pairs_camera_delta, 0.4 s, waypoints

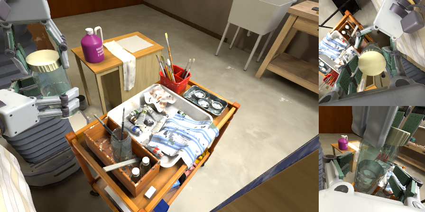R -257 -39 438, 29 -43 85, 94 30 -17, 104. L -248 -100 378, -9 69 71, -90 25 -36, 63. Camera 1338, 9 -70 -71

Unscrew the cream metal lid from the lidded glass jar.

R: position x=+1 y=-1 z=+4 rotation rx=+0.0 ry=+0.1 rz=+0.0 | L: position x=-3 y=-2 z=-6 rotation rx=-0.1 ry=+0.8 rz=+0.9 grip=-10
